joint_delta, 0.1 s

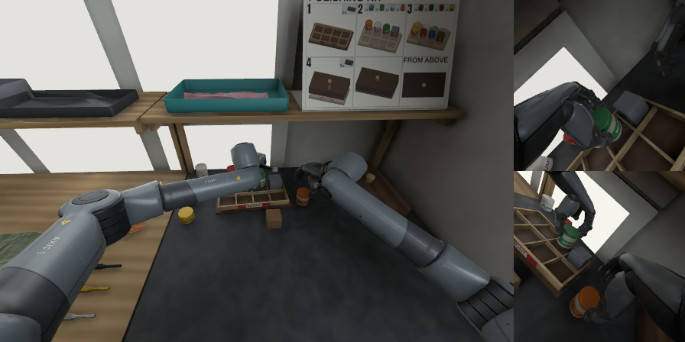R joints 36 45 -37 101 40 -58 26, 671 -147 81, 15 7 -99, 91 39 17, 66, tips 16 5 124, 27 88 125, 6 88 125, -13 40 67. L joints 66 36 -72 81 33 -55 65, 729 24 82, 17 -3 -99, -97 16 -17, 43, tips 17 -15 123, 26 -75 124, 6 -74 124, -14 -43 56. Torso joints 578. Base. Head 3 38. Camera 137 4 565, 79 4 -62, 5 -100 0

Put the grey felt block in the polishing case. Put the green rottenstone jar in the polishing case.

Rt500500500i500500500m500500500r500500500 L495498499498493503503485t501486498i499507499m500507498r500500500 B500500500
